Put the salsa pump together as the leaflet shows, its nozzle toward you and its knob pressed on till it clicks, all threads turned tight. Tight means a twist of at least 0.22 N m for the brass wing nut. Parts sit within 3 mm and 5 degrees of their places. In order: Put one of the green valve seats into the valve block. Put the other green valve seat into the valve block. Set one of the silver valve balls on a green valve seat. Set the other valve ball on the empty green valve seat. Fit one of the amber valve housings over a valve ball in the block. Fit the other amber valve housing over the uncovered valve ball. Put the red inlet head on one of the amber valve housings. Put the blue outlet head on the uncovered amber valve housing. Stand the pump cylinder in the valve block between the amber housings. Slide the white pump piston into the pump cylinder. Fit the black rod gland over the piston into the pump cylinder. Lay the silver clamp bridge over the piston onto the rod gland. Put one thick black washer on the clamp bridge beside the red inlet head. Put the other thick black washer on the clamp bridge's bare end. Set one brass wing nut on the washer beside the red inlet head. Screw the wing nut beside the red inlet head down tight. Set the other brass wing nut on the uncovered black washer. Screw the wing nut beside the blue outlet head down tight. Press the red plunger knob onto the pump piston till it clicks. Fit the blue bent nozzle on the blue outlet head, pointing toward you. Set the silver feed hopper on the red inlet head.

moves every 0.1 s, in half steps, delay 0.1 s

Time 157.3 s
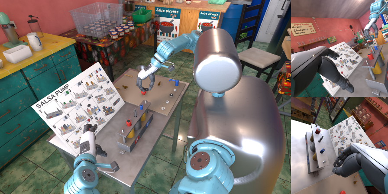C539 R493633427501600500402501480018t515529624i521563625m504561625e559592488 L449637354509577563540556427096t515512623i521394624m504394625e492620246

R451480406
R453482402
R456482402
R456484402
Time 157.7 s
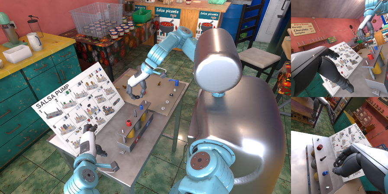C539 R483629407501600500402501480018t515529624i521563625m504561625e538584475 L449638354509577563540556427096t515512623i521394624m504394625e492620246

R456490402e425474418
R456500402e434480419
R458522409e439496419
R465546420
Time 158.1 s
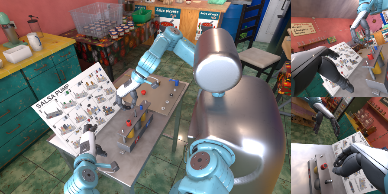C539 R473628386500600500402501480018t515529624i521563625m504561625e524581457 L449638354509577563540556427096t515512623i521394624m504394625e492620246

R477562445
R487566469t501505499i499496499
R495552489t501504499
R498534499
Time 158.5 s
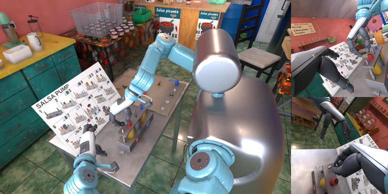C539 R469641376500600500402501480018t515529624i521563625m504561625e517587450 L449637354509577564540556427096t515512623i521394624m504394625e492620246

R502516501
R502506501
R500500500
hold
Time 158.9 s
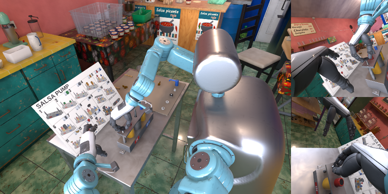C539 R469644376500600500402500480018t515529624i521563625m504561625e517588450 L449637354509577564540556427096t515512623i521394624m504394625e492620246

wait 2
R499500502
R499502502
R499504502
R499504502
R500506500
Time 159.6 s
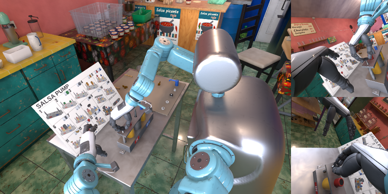C539 R469644376500600500402500480018t515529624i521563625m504561625e517588451 L449637354509577564540556427096t515512623i521394624m504394625e492620246

R502508501
R502510501
R500510500
R500510500
